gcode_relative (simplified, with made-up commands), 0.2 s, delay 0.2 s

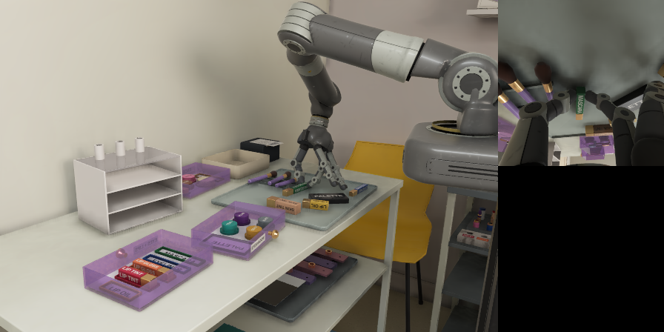R 480 -269 32, 8 33 -94, -93 36 5, 13, tips 0 -20 175, 30 118 163, 0 17 178, -30 122 159. Base. Camera 91 1086 460, 38 -88 -26, -92 -40 1

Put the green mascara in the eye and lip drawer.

G91 G1 X4.1 Y16.6 Z29.0 A-0.7 B0.3 C3.8 S0.0
M100 (index) 0.0 -1.8 1.9
M100 (ring) 0.0 -5.7 4.7
